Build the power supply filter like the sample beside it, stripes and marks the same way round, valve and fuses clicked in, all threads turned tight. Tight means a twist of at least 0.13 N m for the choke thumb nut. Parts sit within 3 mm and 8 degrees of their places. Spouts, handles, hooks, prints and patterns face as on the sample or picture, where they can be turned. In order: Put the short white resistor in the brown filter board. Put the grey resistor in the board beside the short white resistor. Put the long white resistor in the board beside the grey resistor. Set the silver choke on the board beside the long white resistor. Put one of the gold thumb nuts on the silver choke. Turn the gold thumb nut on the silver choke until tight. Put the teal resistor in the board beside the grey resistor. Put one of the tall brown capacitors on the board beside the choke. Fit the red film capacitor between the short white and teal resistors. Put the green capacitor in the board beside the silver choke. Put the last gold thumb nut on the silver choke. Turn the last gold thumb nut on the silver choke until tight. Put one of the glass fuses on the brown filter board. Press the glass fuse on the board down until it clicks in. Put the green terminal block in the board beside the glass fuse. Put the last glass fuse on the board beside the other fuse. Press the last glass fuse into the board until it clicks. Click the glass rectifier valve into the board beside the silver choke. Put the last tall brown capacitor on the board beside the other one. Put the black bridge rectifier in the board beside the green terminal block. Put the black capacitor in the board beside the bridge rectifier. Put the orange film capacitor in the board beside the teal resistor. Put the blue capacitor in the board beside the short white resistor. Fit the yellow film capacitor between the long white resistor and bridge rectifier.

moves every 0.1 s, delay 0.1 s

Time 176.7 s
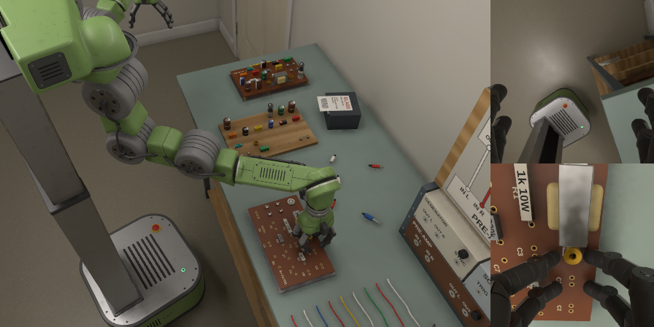C552 R549777391503600492593500538023t518481647i518519646m482519646r482481646e472710413 L410742607500600500600500498126t518574647i518426647m482426647r482574647e385699536

R502448505501499500500
R515452516501495500500
R528466528501490500500t501502500i500498500m500498500r500502500
R537482537500487501500t501503499i500496499m500496499r500504499
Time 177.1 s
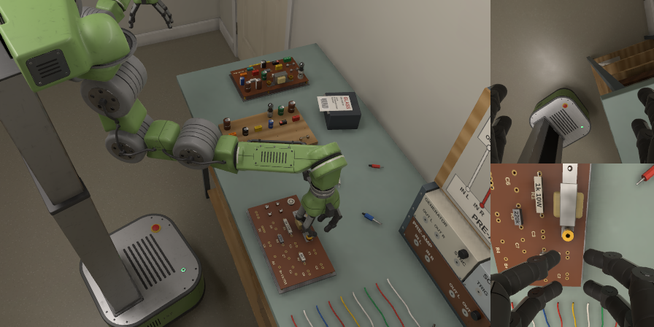C552 R551758394504600493592499540022t518481647i518519646m482519646r482481646e474700414 L410742607500600500600500498126t518574647i518426647m482426647r482574647e385699536

R540494541500485501500t500510496i500487495m500487495r500513495e537496513 Le500499500
R540500543501485500500t500502500i500498500m500498500r500502500e537500515 Le500498500
R538503544501484500500t500506498i500492497m500492497r500508497
R534503547501482499500t500495502i500506503m500506503r500494503
